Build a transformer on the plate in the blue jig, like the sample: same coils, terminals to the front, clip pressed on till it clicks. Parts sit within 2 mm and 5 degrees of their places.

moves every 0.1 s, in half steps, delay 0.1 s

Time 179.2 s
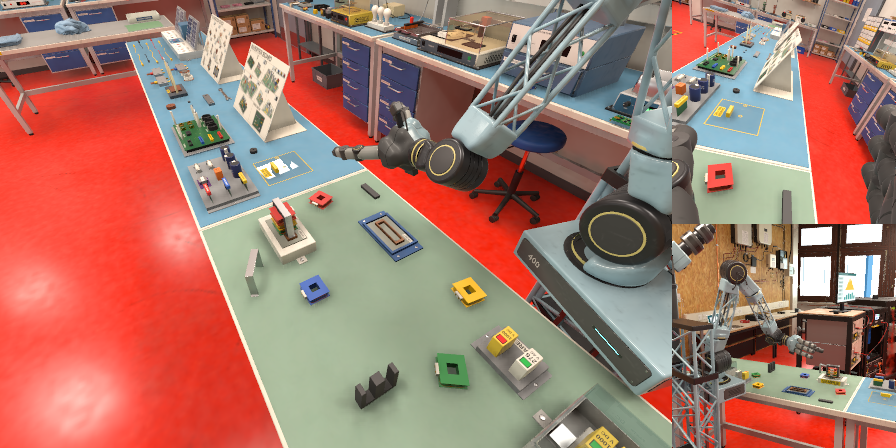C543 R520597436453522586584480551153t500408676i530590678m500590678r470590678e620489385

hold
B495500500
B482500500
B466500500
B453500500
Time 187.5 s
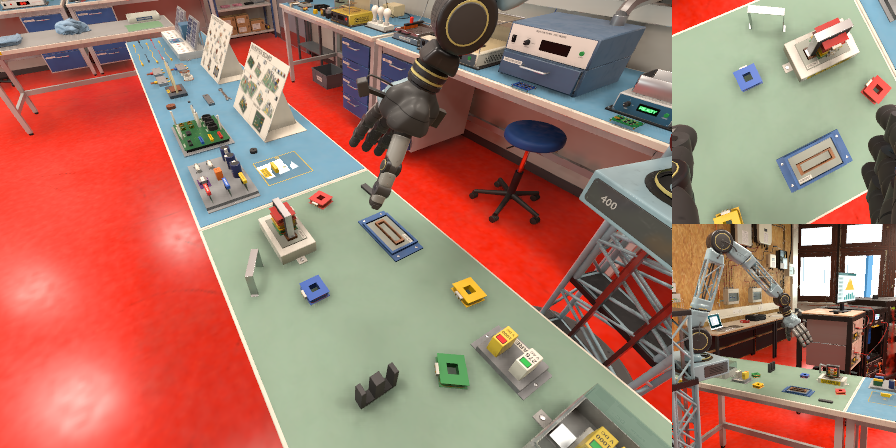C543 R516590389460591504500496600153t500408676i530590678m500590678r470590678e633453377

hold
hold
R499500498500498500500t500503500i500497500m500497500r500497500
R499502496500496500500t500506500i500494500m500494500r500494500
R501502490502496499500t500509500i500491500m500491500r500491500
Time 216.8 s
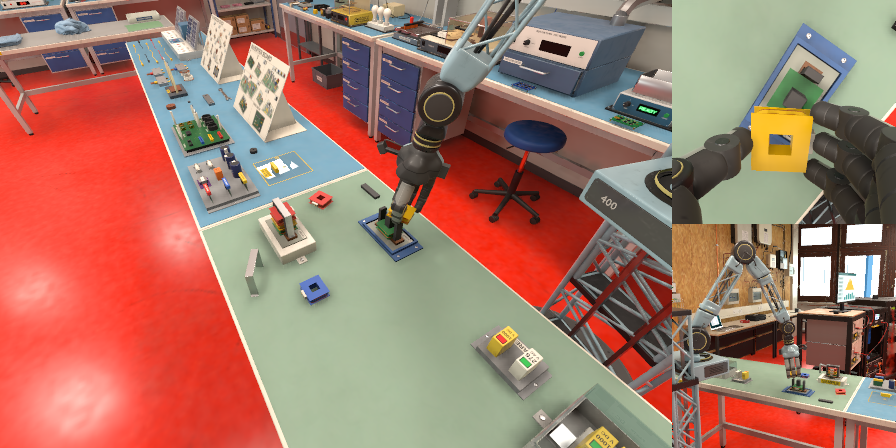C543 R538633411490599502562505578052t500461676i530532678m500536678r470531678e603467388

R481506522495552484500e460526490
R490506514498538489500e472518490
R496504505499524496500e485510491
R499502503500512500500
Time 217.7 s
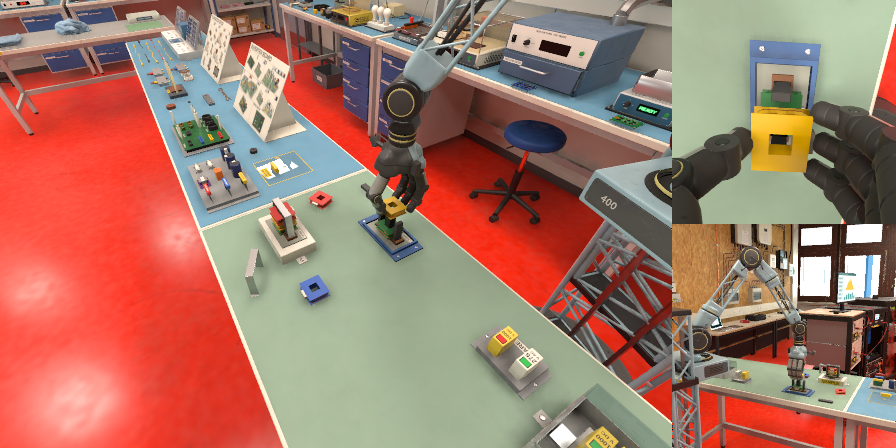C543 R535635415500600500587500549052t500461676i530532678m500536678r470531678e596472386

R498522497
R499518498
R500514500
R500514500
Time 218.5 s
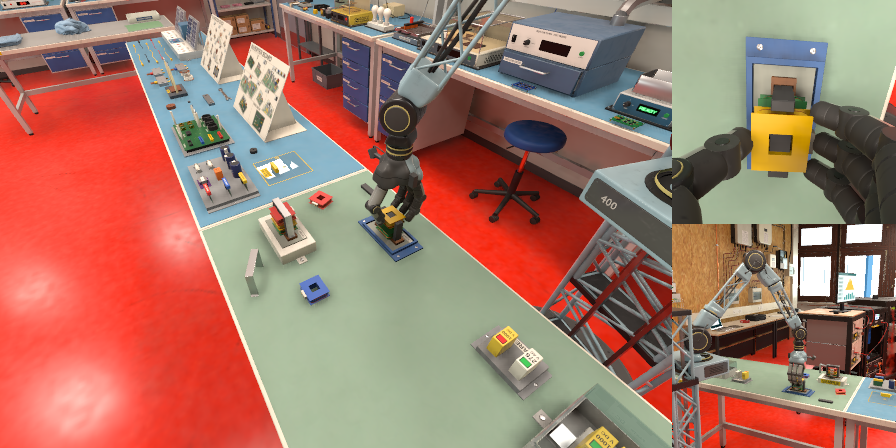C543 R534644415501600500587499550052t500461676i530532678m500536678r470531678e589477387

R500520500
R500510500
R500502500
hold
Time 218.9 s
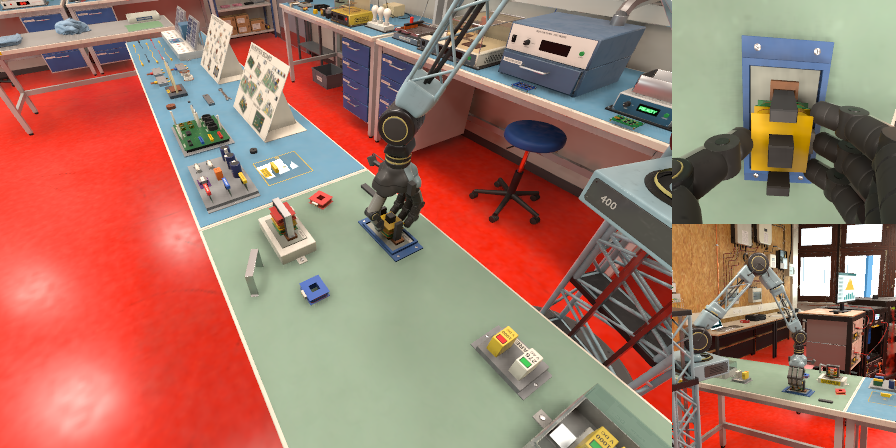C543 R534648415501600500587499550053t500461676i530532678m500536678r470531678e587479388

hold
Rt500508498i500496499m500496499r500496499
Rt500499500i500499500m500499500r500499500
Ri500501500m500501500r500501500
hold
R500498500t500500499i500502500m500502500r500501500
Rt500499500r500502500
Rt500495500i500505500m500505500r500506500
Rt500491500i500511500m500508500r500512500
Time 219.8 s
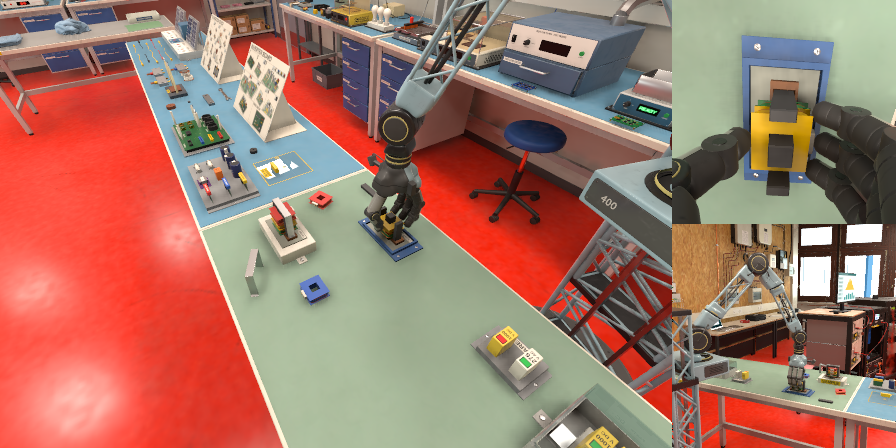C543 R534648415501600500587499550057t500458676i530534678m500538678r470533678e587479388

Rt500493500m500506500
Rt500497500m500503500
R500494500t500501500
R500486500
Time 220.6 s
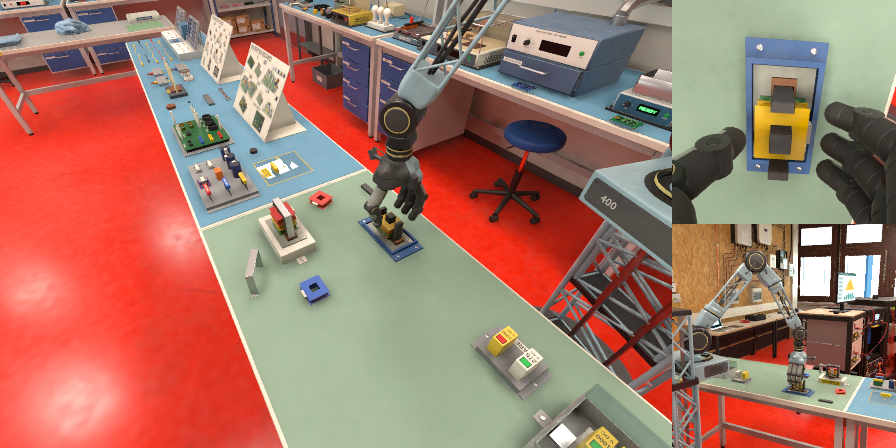C543 R534640415500600501587500550068t500453676i530544678m500544678r470544678e594473385

R468448528508490526500
R449468543513486537500
R428484562514484536500
R411494576514482529500
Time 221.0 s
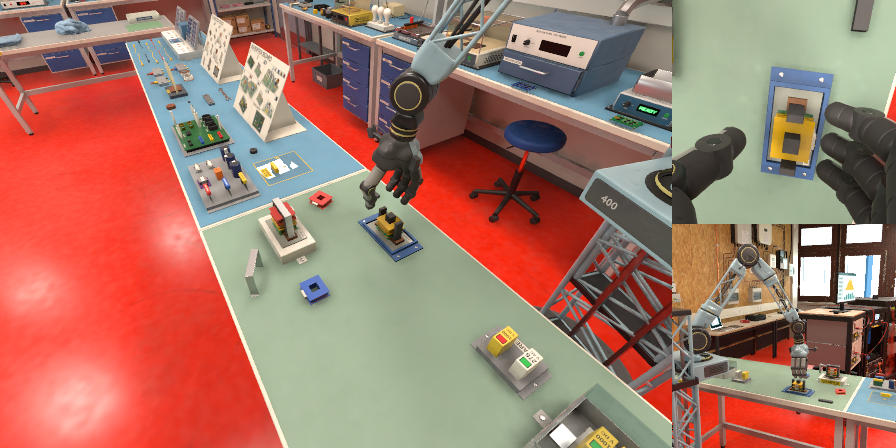C543 R526631421480598506581513557068t500453676i530544678m500544678r470544678e601469390

R398506582514482517500e466536561
R393516585512482507500
R394528582506482494500
R399536579502482484500
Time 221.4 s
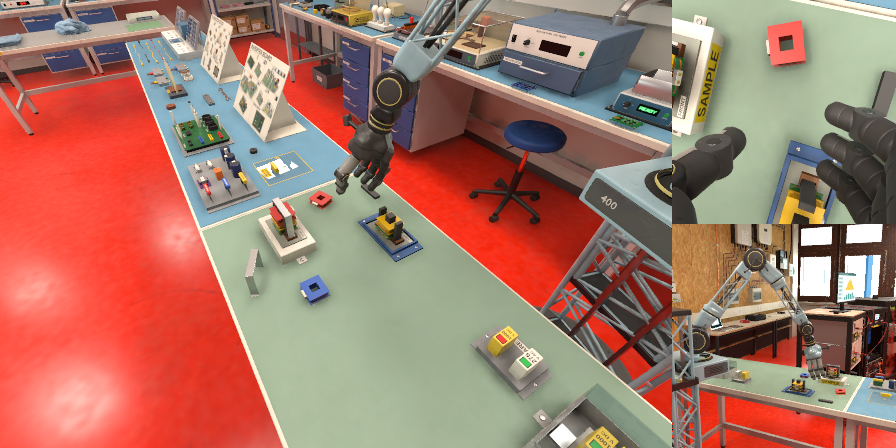C543 R505632438470595510571515569068t500453676i530544678m500544678r470544678e591479401

R416542565496486476500
R434542549492488469500
R451542535490490471500
R463546527491492475500
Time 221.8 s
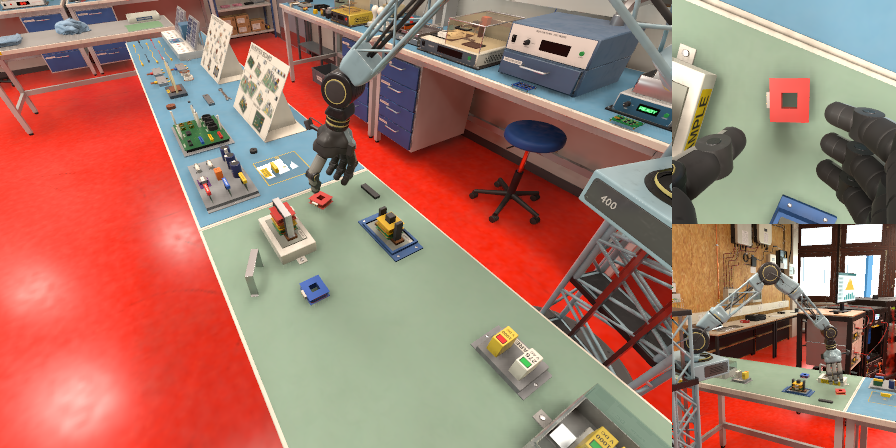C543 R489641450488599504565505575068t500453676i530544678m500544678r470544678e574499409

R479544519493494483500
R491534508496496491500
R497518502
R500506500500498500500
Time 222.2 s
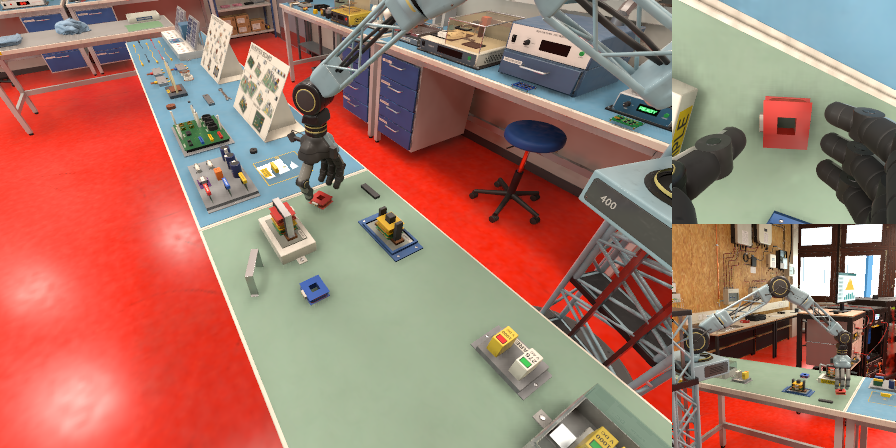C543 R485649453500600499563500578068t500453676i530544678m500544678r470544678e568510412

hold
hold
R500502500
R500510500
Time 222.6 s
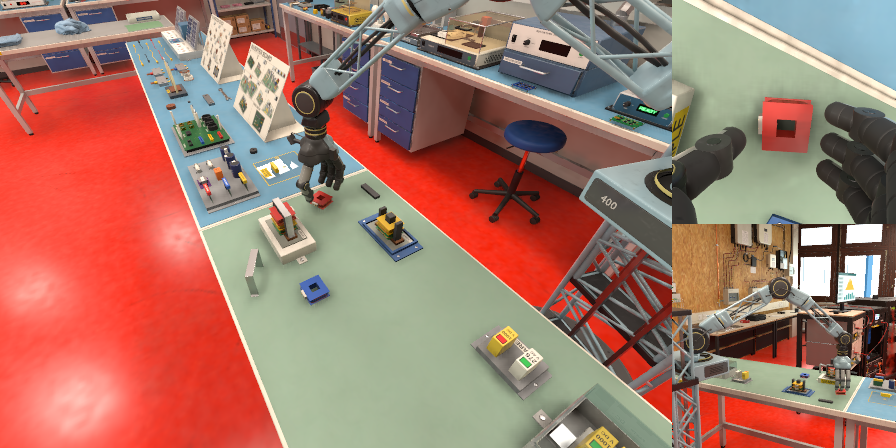C543 R485650454500600499562501578068t500453676i530544678m500544678r470544678e568510412

R503522501
R503532501500502500500e494516509
R503536501t500502500i500498500m500498500r500498500e492520510
R500528500t500505500i500495500m500495500r500495500e493516507
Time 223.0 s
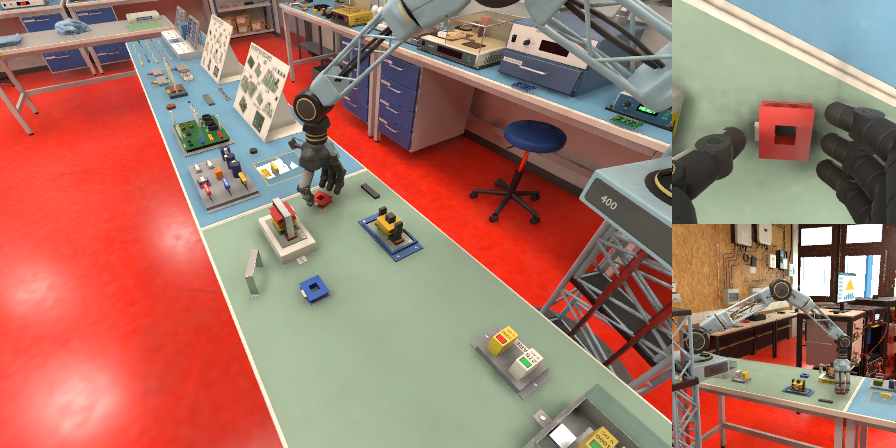C543 R485655454500600499563500578068t500453676i530544678m500544678r470544678e566513414

R499518498
R499508498t500505500i500495500m500495500r500495500
Rt500505500i500495500m500495500r500495500
Rt500505500i500495500m500495500r500495500
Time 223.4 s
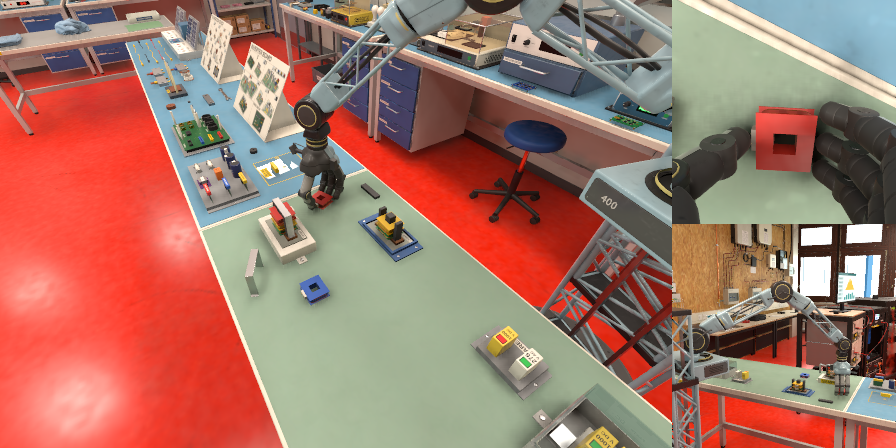C543 R485658454500600499563500578057t500458676i530538678m500539678r470539678e565514414

Rt500499500i500495500m500495500r500495500
Rt500499500i500499500m500499500r500495500
Rt500504500i500499500m500498500r500499500
Rt500511498i500497499m500497499r500497499
Rt500517497i500494499m500494499r500495499
Rt500516496i500493498m500493498r500493498
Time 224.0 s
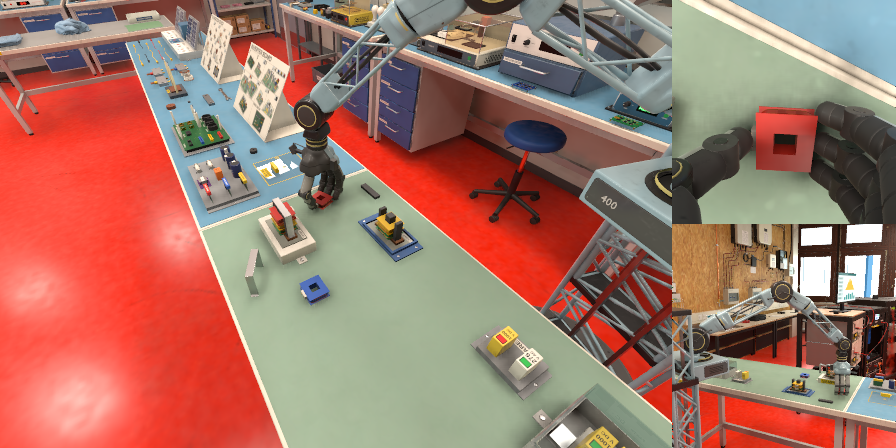C543 R485658454500600500563500578052t500461676i530536678m500536678r470536678e565514414

Ri500491498m500491498r500492498
hold
R500494500t500515497
R500484500501498502500
R502470499502490503500
R507460496503480505500
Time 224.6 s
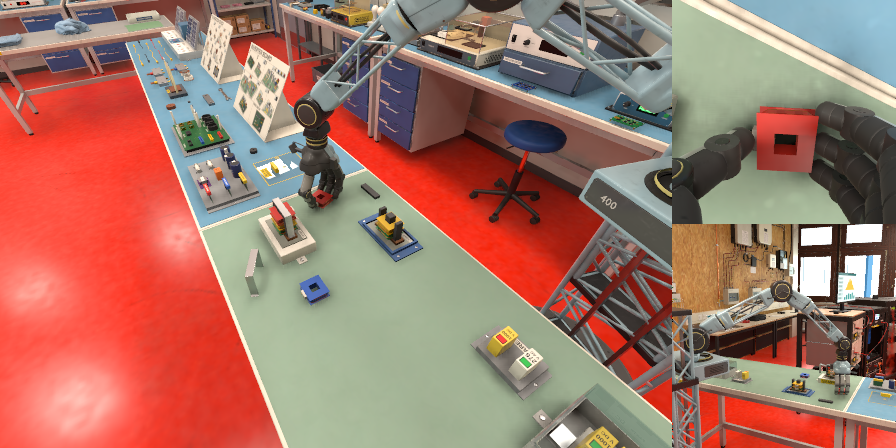C543 R485655453499600500561500580052t500461676i530536678m500536678r470536678e567512413

R513454491507466510500
R521454484510456515500
R532452476516446521500
R541454471518438524500
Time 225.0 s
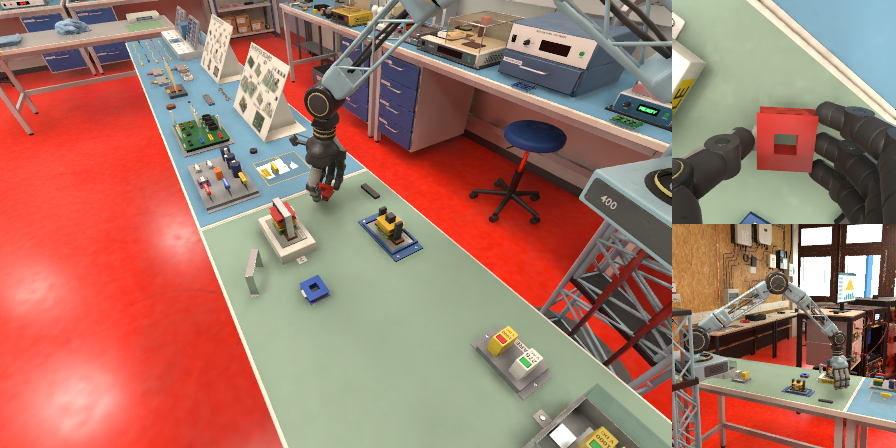C543 R489646451488599505534499594052t500461676i530536678m500536678r470536678e576499412

R548456464522432522500
R554460462525428517500
R558464454525424510500e570438497
R562468452526422502500e564446499
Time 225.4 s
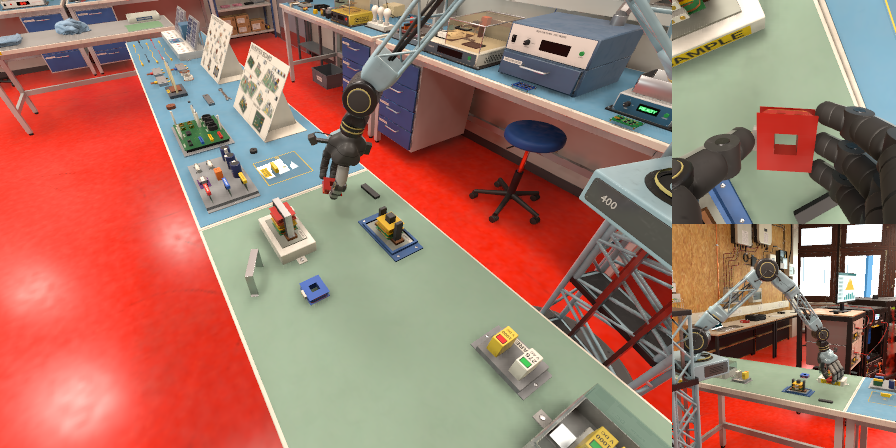C543 R501637441470595511476482595052t500461676i530536678m500536678r470536678e591483412

R563472451526420495500e558454497
R561474448525420491500e554460498
R562478449524420489500e550466500
R563482451523420487500e549468501
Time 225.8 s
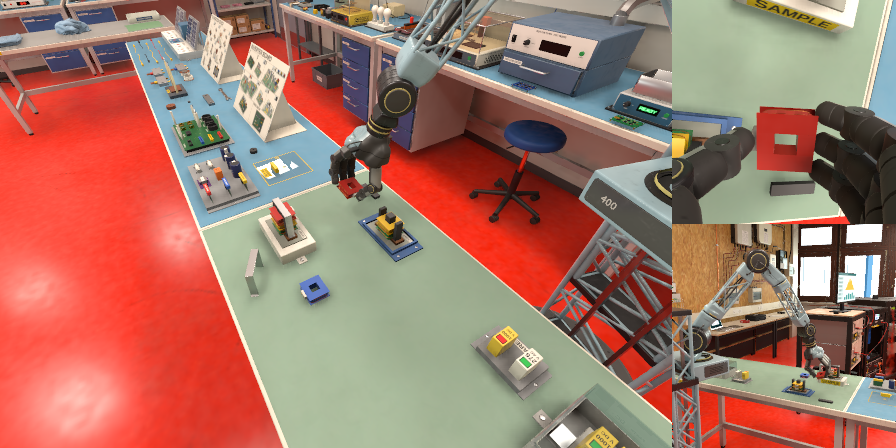C543 R512632432468594510432470567052t500461676i530536678m500536678r470536678e602474410

R562488452521420484500e545476511
R557490453518422481500e543486525
R552494459512426475500
R546500465507430471500
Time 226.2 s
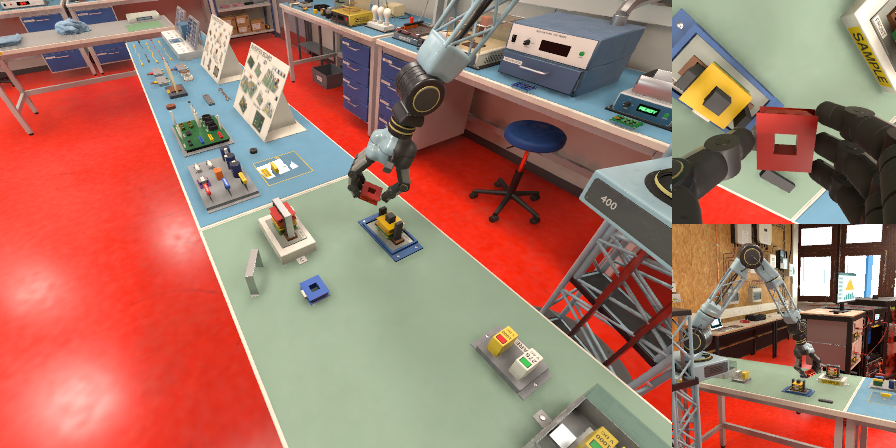C543 R525630422476597507404475516052t500461676i530536678m500536678r470536678e611470414

R538506467503432469500
R535508470501434468500
R527512475498442472500
R519516485496452479500
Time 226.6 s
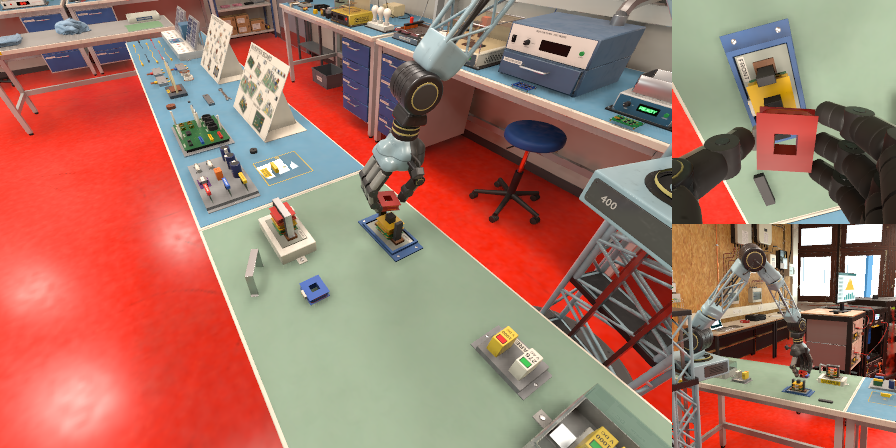C543 R533632416496600502406497465052t500461676i530536678m500536678r470536678e612474424

R509516492497466488500
R505512497498478494500
R502508496499488498500
hold
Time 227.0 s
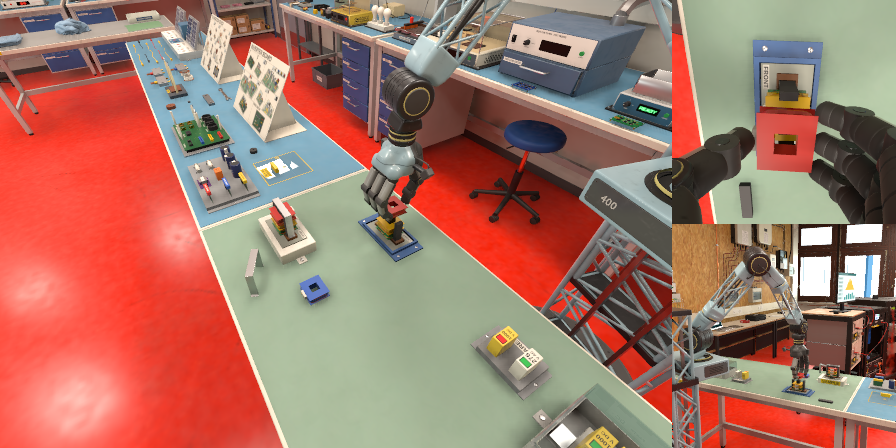C543 R534635415500600500413500451052t500461676i530536678m500536678r470536678e610478429

hold
hold
R497508499501502497500e490510507
R494518499e481516508
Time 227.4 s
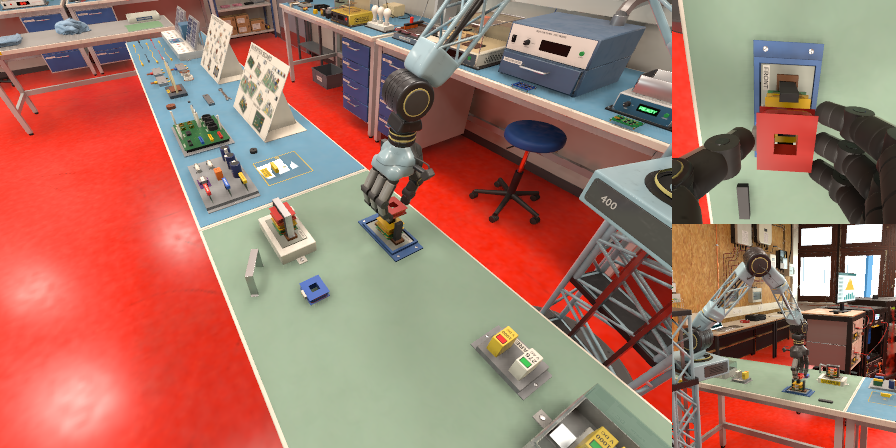C543 R534636415501600500412501452052t500461676i530536678m500536678r470536678e609479429

R496522498501500497500e482516505
R499516498e487510502
R502512499e491508501
R501514502e491506501
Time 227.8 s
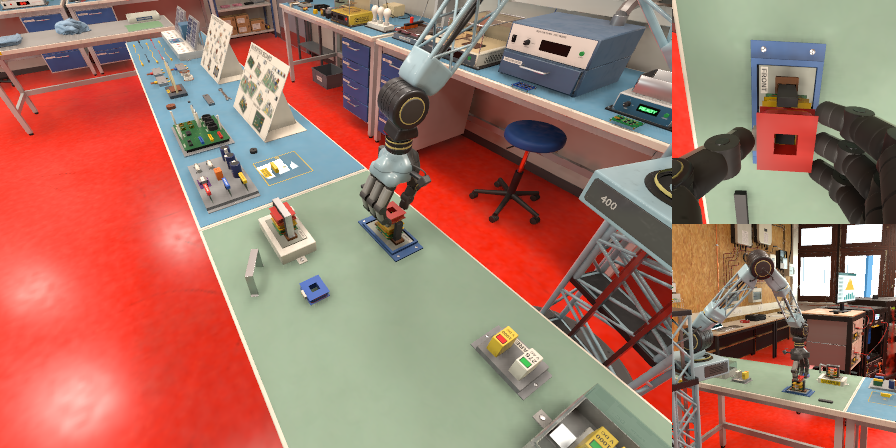C543 R534639415501600500413501452052t500461676i530536678m500536678r470536678e606481430

R500520500e488510503
R500520500e487510502
R500514500e491508501
R500508500e496504501
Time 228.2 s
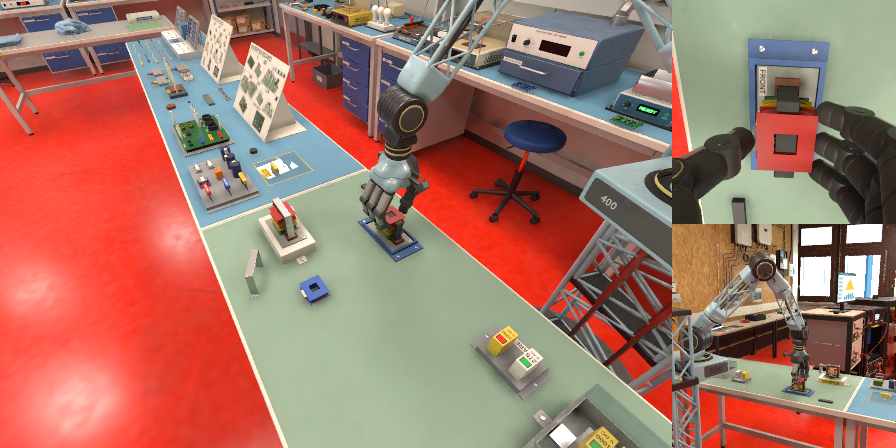C543 R534643415502600500412501452052t500461676i530536678m500536678r470536678e603483431

Re497502499
hold
hold
Ri500494499m500492499r500495499
Rt500505502i500503501m500501502r500506503
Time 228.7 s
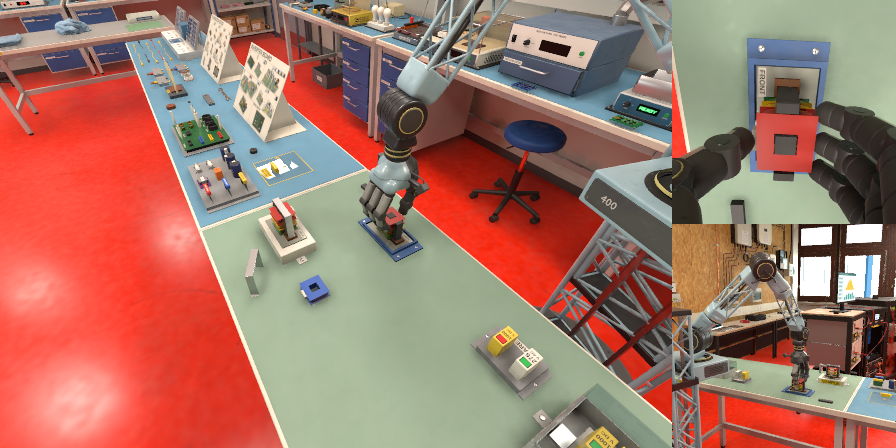C543 R534644415502600500413501452052t500461676i530536678m500536678r470536678e603484431

Rt500484506i500529505m500517504r500532505
Rt500460505i500566494m500542503r500566493
Rt500449499i500578479m500547499r500575479
Rt500459494i500558476m500533496r500557475
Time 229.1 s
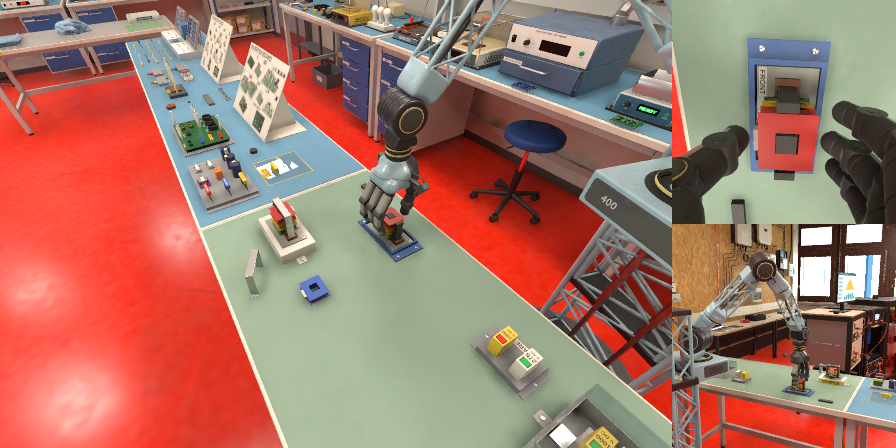C543 R534643415501600500412501452101t500439683i530580681m500563683r470581680e603484431

Rt500479494m500518495r500526485
Rt500490496i500511491r500512491
Rt500494498i500504496m500505499
Rt500499499i500502498m500499500
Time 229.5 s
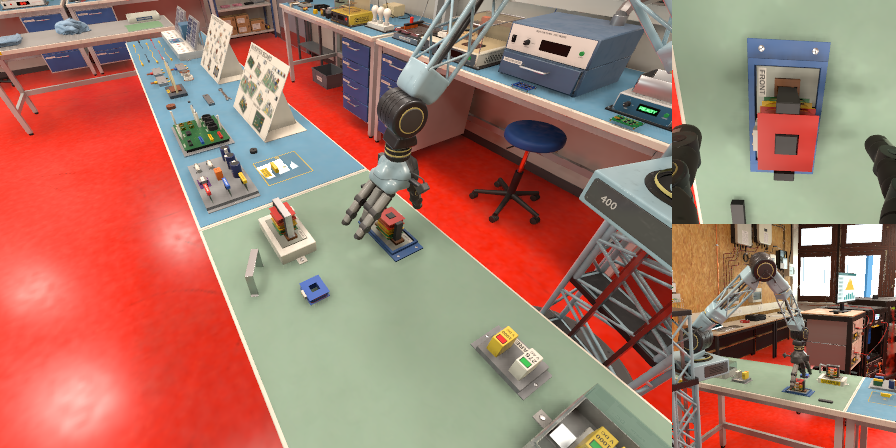C543 R534643415501600500413501452153t500410677i530622659m500589678r470622659e603484431

Rt500504499m500494500
R500496500t500508500m500490500
R500492500t500510499m500490499
R500488500t500510500m500490500
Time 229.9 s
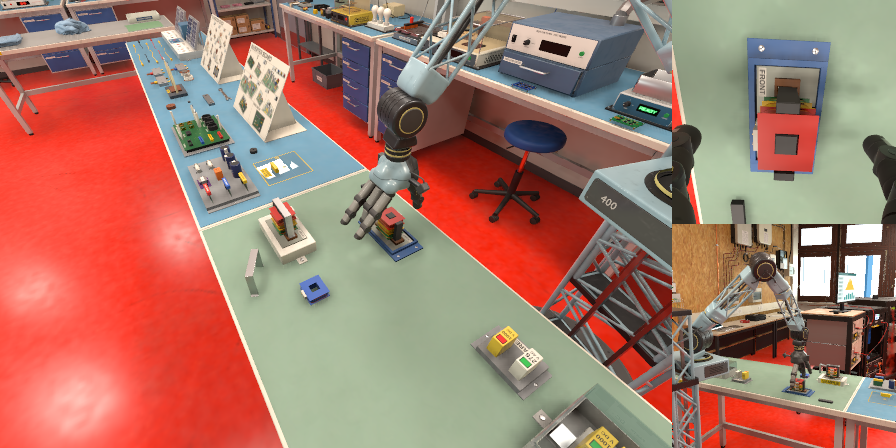C543 R534643415501600500412501452141t500416676i530622660m500580678r470624657e604483431

R500484500t500509500m500490500
R500480500t500508500m500489500
R502476499t500507500m500489500
R500474500501500502500t500506500m500489500
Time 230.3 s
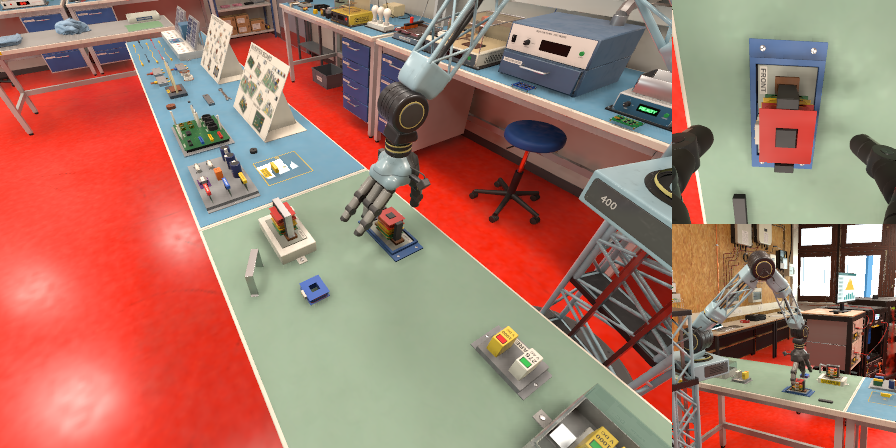C543 R534639415501600500413501452118t500426677i530622659m500567678r470624657e606481430

R498482508502500506500t500507499m500489500
R498492516502500511500t500507499m500488500
R499500524504500514500t500508499m500488500
R498504530505500516500t500509500m500488498
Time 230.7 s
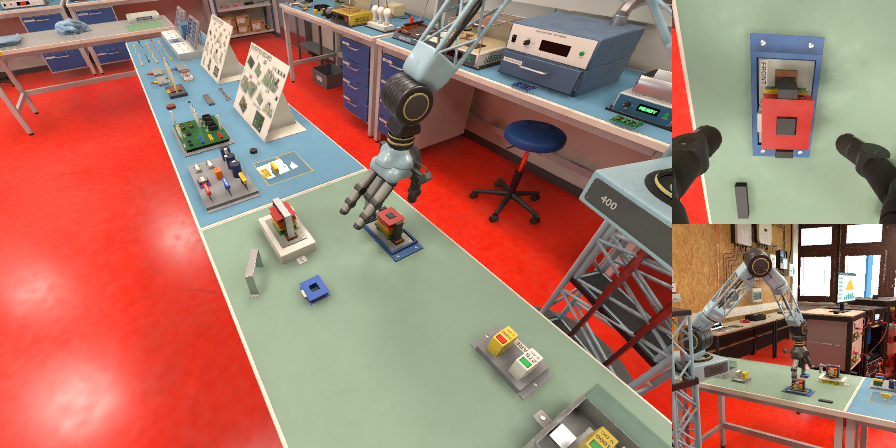C543 R533636417496600502413497452100t500432676i530622659m500555678r470624657e609478428

R496504534504498517500t500509500m500488493e514490500
R496506541504498517500t500510500m500489488e513492501
R494508549505500516500t500510500m500489485e507496500
R490510554506500513500t500510500m500490489e503500501
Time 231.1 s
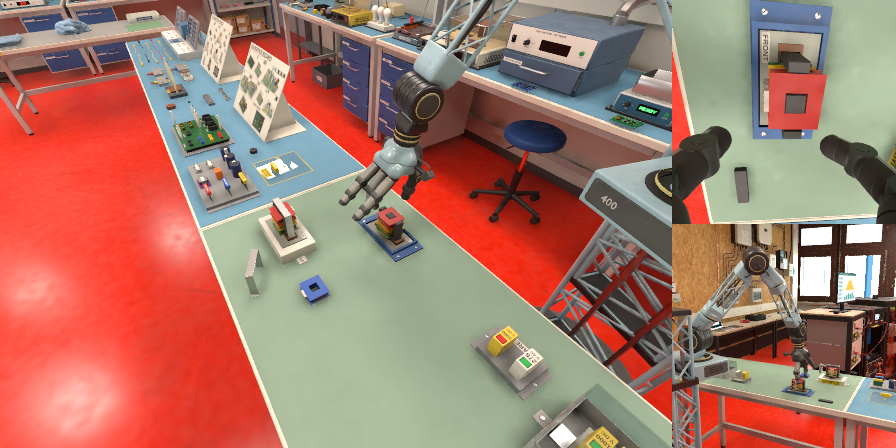C543 R532638425484599504414489451074t500442676i530622659m500539669r470624657e612476428

R491510559506498508500t500509498m500490494e502508513
R490512564505498504500t500510492m500497497e499516524
R489512563t500511487m500497499e499520532
R488514561503500501500t500511484m500498500e498522533
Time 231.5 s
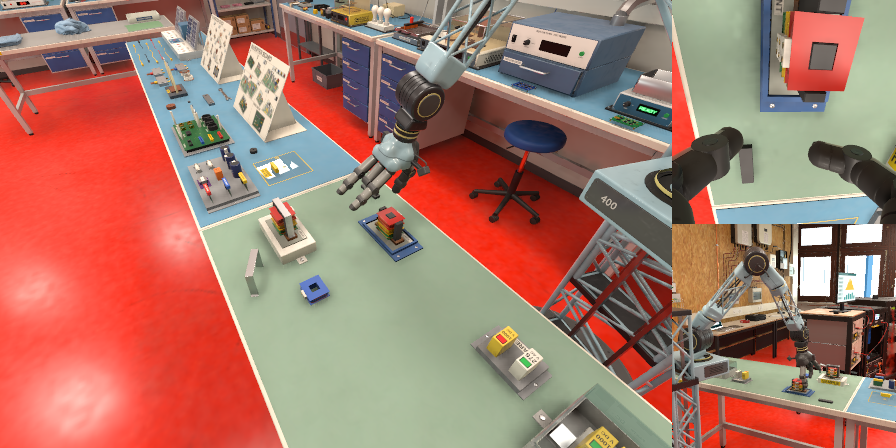C543 R530640437480598508415486450052t500454672i530622659m500530660r470624657e612479433

R489514563504500499500t500510488e499524534
R489516563503500498500t500509493m500498500e499530539
R488518558498500494500t500502502m500498499e500538548
R490518554495498489500t500498505i500500499m500493498r500497503e499544553
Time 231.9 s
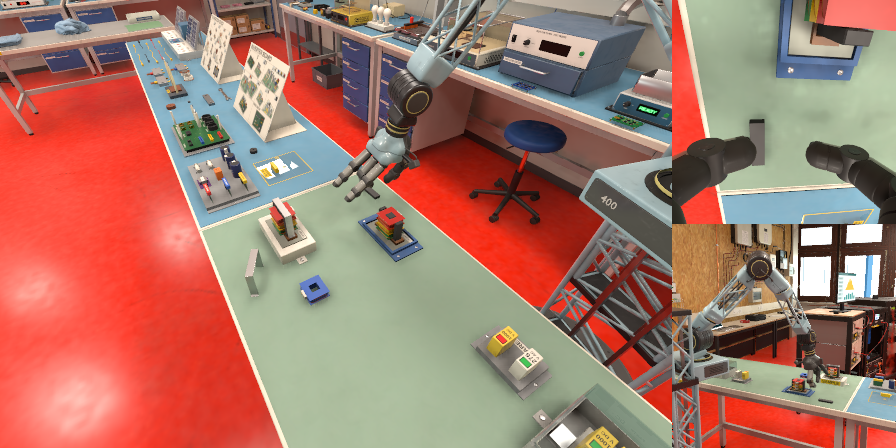C543 R527644451482598508415489449037t500467657i530622659m500528660r470624657e612486442

R490518547496498486500t500496500i500503498m500499500r500500499e499546553
R490518540495500484500t500501498m500501501e495548547
R492518532494500487500r500501499
R493518526494500487500
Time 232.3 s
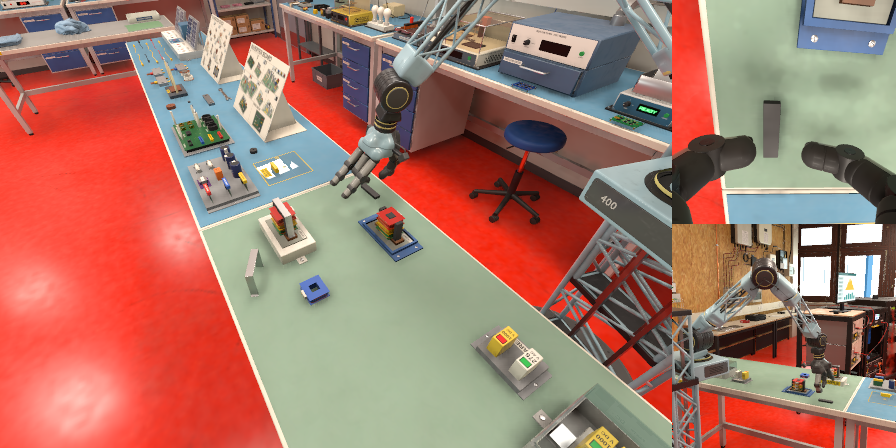C543 R525647459491600505414495449038t500465658i530622659m500526660r470621661e611496452

R496516519495500489500t500503500m500501500
R496516515494500492500t500504500r500504496
R498516511497500495500r500503497
R498514508498500497500
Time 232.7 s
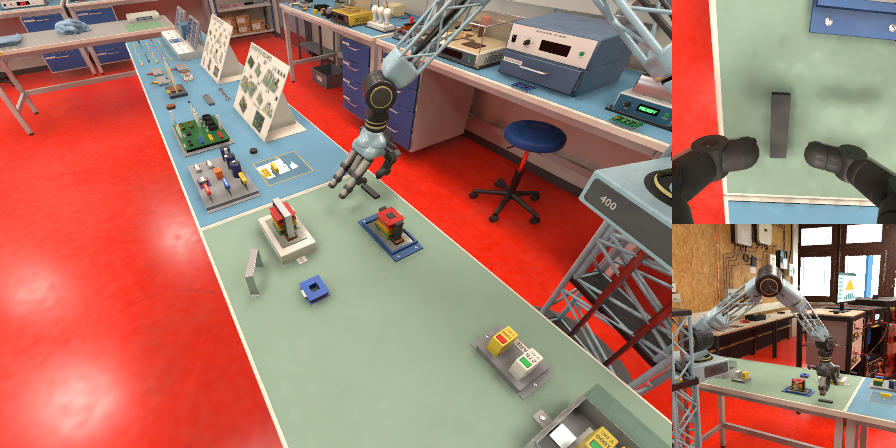C543 R525651463498600500414499449035t500469658i530624658m500527660r470622659e609502456

R499510503r500504496
R500506500
R500502500
hold
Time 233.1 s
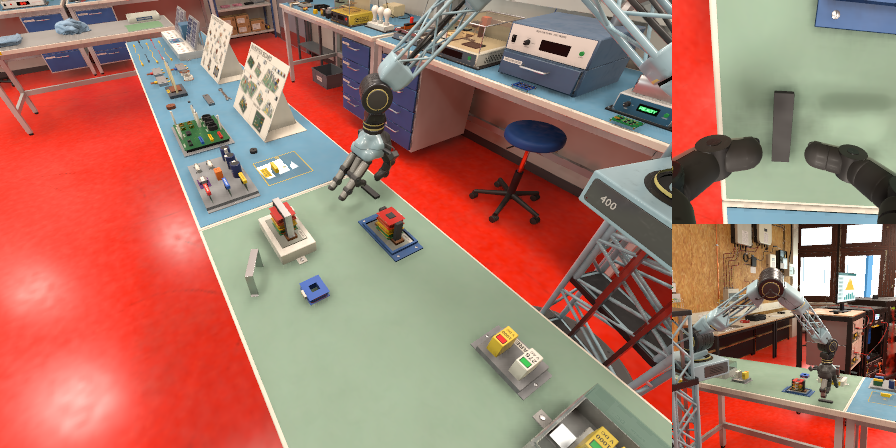C543 R525653464500600500414499449034t500470658i530624658m500527660r470622659e608503457

hold
hold
R500520500
R500542500
R500548500
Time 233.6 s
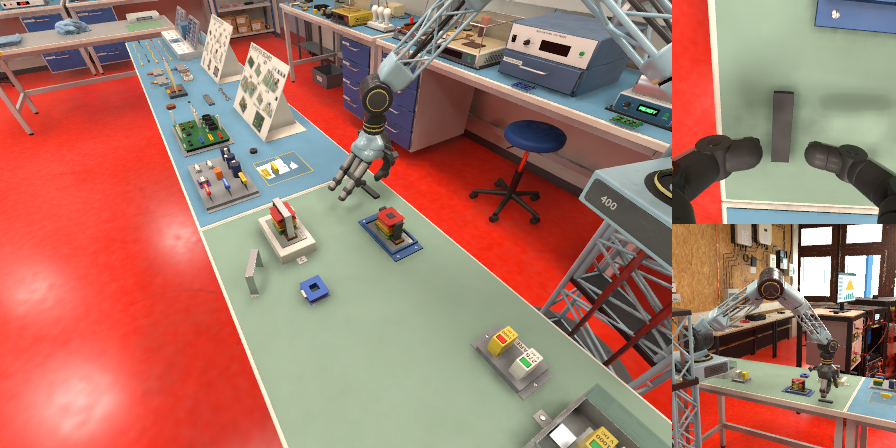C543 R524655464499600500414499449034t500470658i530624658m500527660r470622659e607506458

R500536500t500502500m500498500r500503498
R502522499t500505500m500495500
R502514499m500495500
R501508502t500504500m500495500
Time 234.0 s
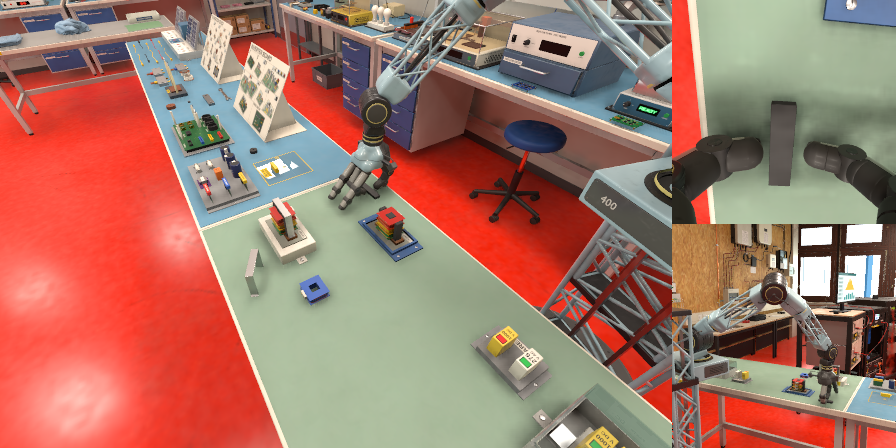C543 R524662464499600500414499449029t500472658i530624658m500525660r470624658e604509458

R500504500t500503500m500495500
Rm500495500
Rt500503500m500495500
Rt500503500m500495500
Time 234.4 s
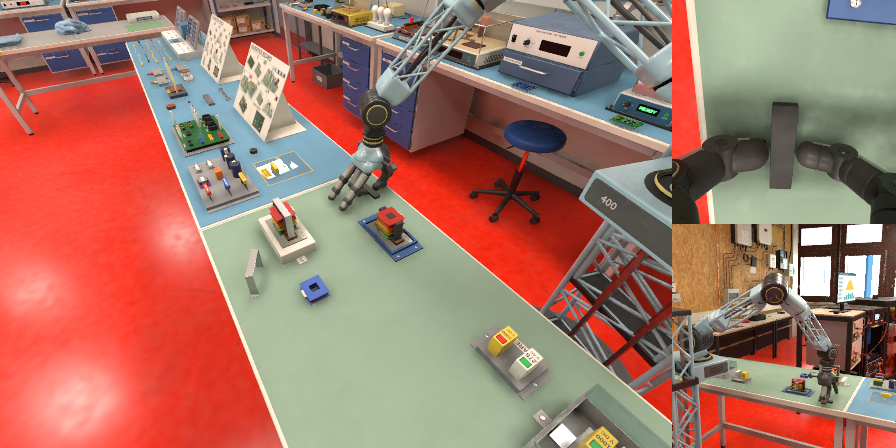C543 R525663464499600500414500449020t500476658i530624658m500519660r470625657e604509458

Rt500504500m500495500
Rt500500499i500501499m500497499r500499501
Rt500503498i500498502m500493496r500494505
Rt500507496i500494505m500488492r500493506
Ri500491507m500487493r500492506
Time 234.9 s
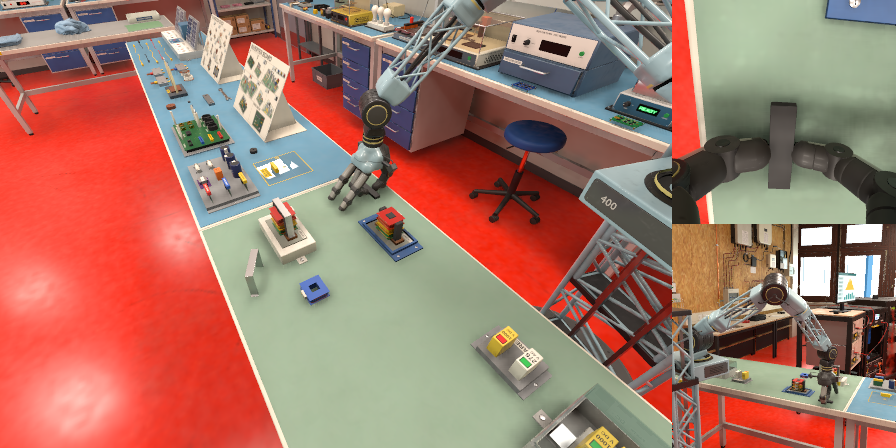C543 R524663464499600500414500449015t500477657i530621660m500515659r470620660e604509458

Rt500509497i500490507m500487494r500492506
Ri500491506r500492506
R503502501501500497500i500493505r500492505
R504496502i500494504m500487493r500492505
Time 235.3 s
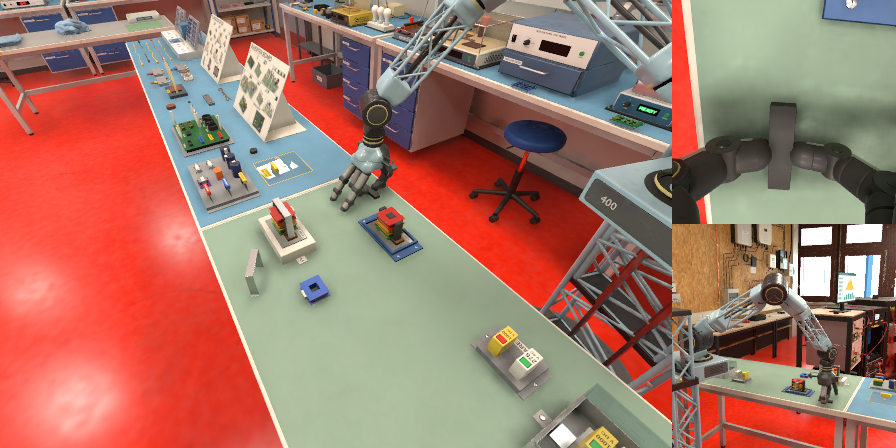C543 R524662464498600499414498449014t500478657i530614666m500515659r470614665e605509459

R503488501r500492505e501492497
R505470497504500499500i500497502r500492505e507476488
R504452488507500503500r500492505e513458477
R506438470509500511500i500503498r500492505
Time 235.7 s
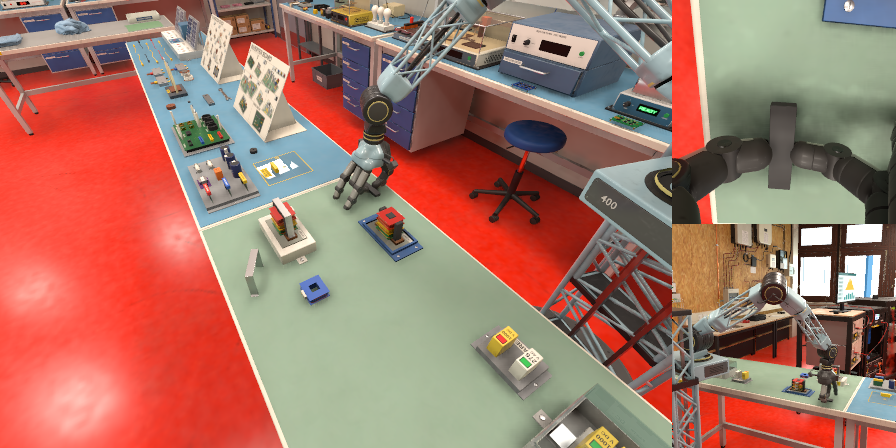C543 R525657463497600501414498449014t500478657i530604673m500515659r470604671e607504457

R510432453512500518500r500491504
R515434432513502523500e528406426
R516438412510502522500
R520446396504500517500
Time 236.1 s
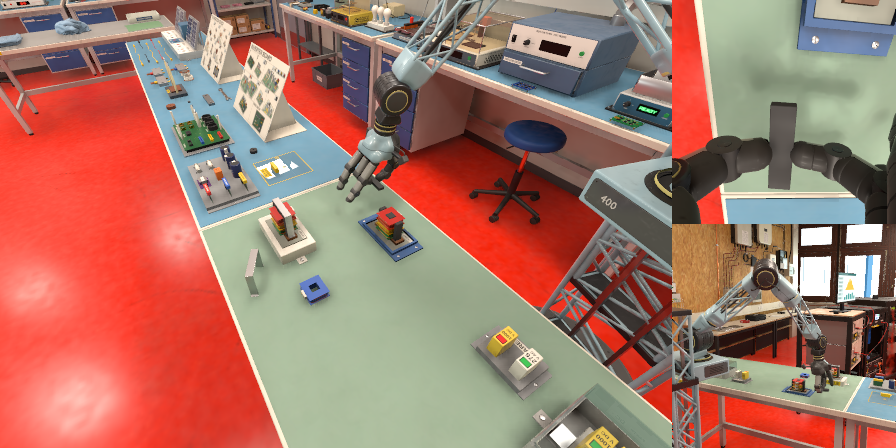C543 R527645453484598508414490449014t500478657i530604673m500515659r470595676e612486442

R519452380498500508500
R520466374494502494500
R519480380488502482500e496490479
R511498401488502474500e484518513
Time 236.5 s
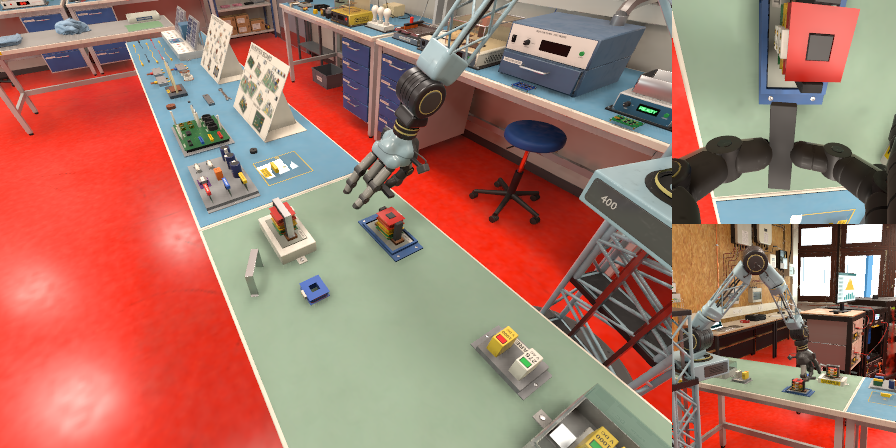C543 R531636425483598506414489450014t500478657i530604673m500515659r470595676e613476428

R506512429488500472500e471534529
R502520456490500478500
R500522478493500486500
R503516493
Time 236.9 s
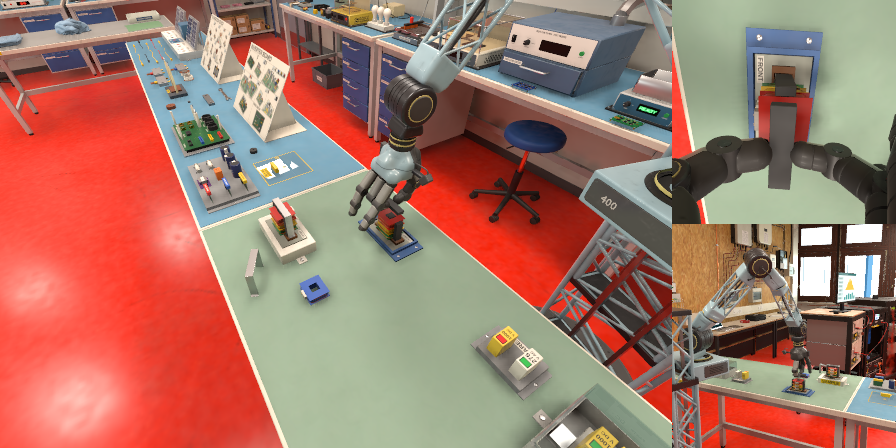C543 R533638415497600501413498451014t500478657i530604673m500515659r470595676e607482432

hold
R499500498
hold
hold
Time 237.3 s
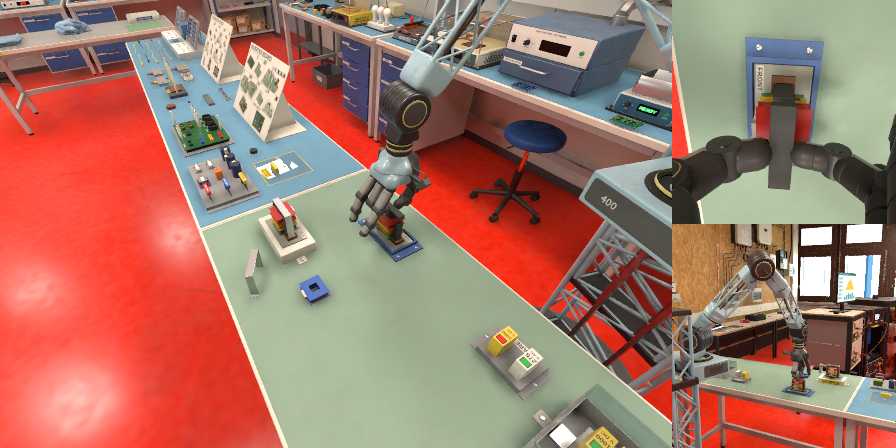C543 R533640414499600500413499451014t500478657i530604673m500515659r470595676e606483432

R500506500501500497500
R500516500504500492500
R497520499
R497514499
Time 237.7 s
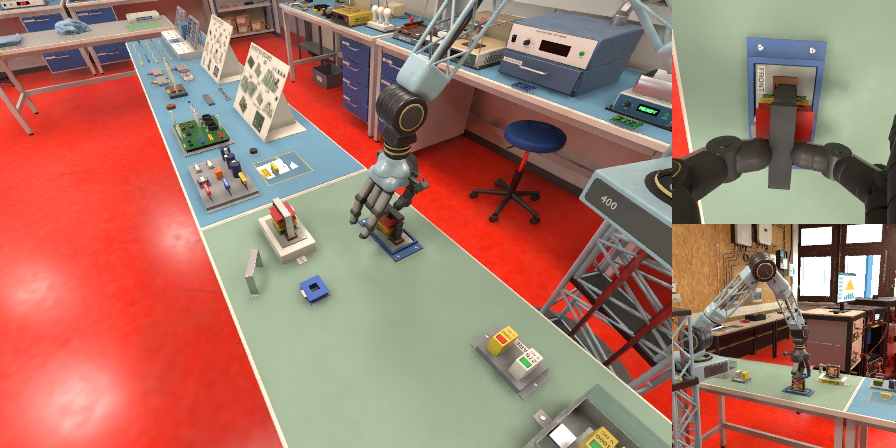C543 R533643414503600502413503451014t500478657i530604673m500515659r470595676e603484432

R500506500502500499500
R500504500
hold
hold
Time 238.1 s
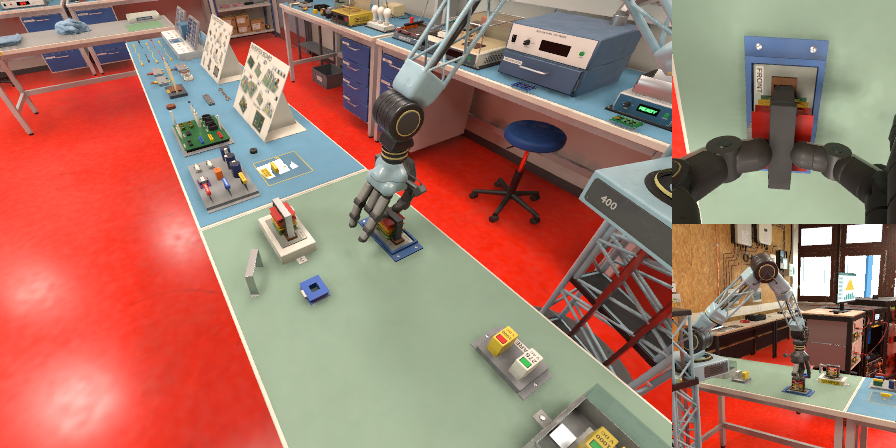C543 R532644414503600503413504451014t500478657i530604673m500515659r470595676e602485431

hold
hold
R503500501
R504500502
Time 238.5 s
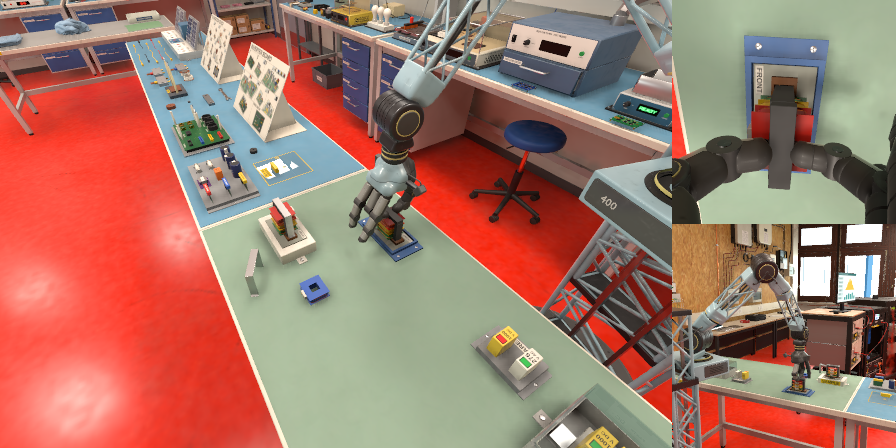C543 R533644414503600503413504451014t500478657i530604673m500515659r470595676e602485431

hold
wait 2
Rt500504498i500502499m500493497
Rt500500499i500501500m500499500
Rt500499500m500501500
